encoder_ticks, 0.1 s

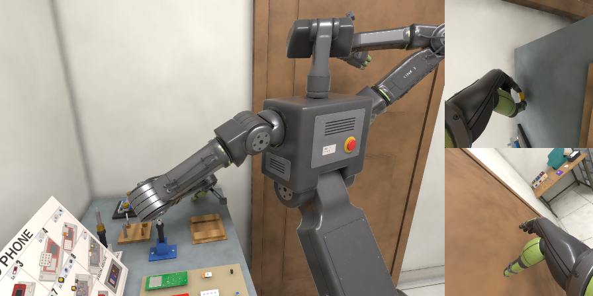R joints 34 144 30 141 -81 115 15, 215 -384 586, 82 -55 -14, -57 -80 -20, 96, tips 15 -12 123, 21 106 124, 4 106 125, -13 107 122, -28 104 102. L joints 15 62 -54 127 -3 -49 11, 415 244 23, 55 39 -74, -58 81 0, 10, tips 15 -30 124, 15 -65 125, 6 -45 62, -10 -43 56, -22 -42 51. Torso joints 434. Base. Camera -529 609 578, 84 -45 -32, -48 -88 -2
2431,3685,2393,3651,1125,3358,2222,96,15,-12,123,21,106,124,4,106,125,-13,107,122,-28,104,102,2215,2759,1433,3495,2009,1493,2178,10,15,-30,124,15,-65,125,6,-45,62,-10,-43,56,-22,-42,51,434,0,0,2048

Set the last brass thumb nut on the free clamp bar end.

2431,3685,2393,3651,1125,3358,2222,96,15,-12,123,21,106,124,4,106,125,-13,107,122,-28,104,102,2173,2734,1435,3492,1889,1476,2194,0,16,-43,120,17,-52,121,6,-45,62,-10,-43,55,-21,-41,52,434,0,0,2048
